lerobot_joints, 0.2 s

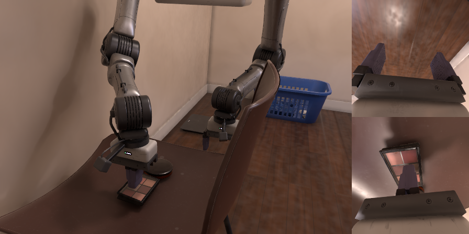R joints 34 -5 -42 54 19 -83 37, 528 6 488, 0 1 -100, -1 -100 -1, 0. L joints -29 1 -16 110 -7 -82 16, 190 143 431, 0 0 -100, 0 -100 0, 94. Torso joints 246. Camera 1054 296 904, -87 -32 -39, -35 93 3
{"right_j1.pos": 33.7, "right_j2.pos": -5.5, "right_j3.pos": -41.8, "right_j4.pos": 53.5, "right_j5.pos": 18.7, "right_j6.pos": -83.1, "right_j7.pos": 36.7, "right_grip.pos": 0, "left_j1.pos": -28.9, "left_j2.pos": 1.1, "left_j3.pos": -16.1, "left_j4.pos": 109.8, "left_j5.pos": -6.8, "left_j6.pos": -81.7, "left_j7.pos": 15.6, "left_grip.pos": 100, "t1.pos": 245.9}

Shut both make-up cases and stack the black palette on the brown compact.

{"right_j1.pos": 33.9, "right_j2.pos": -6.2, "right_j3.pos": -41.8, "right_j4.pos": 49.9, "right_j5.pos": 18.4, "right_j6.pos": -80.1, "right_j7.pos": 36.0, "right_grip.pos": 0, "left_j1.pos": -29.0, "left_j2.pos": 1.2, "left_j3.pos": -16.0, "left_j4.pos": 109.9, "left_j5.pos": -6.8, "left_j6.pos": -81.7, "left_j7.pos": 15.6, "left_grip.pos": 100, "t1.pos": 245.8}
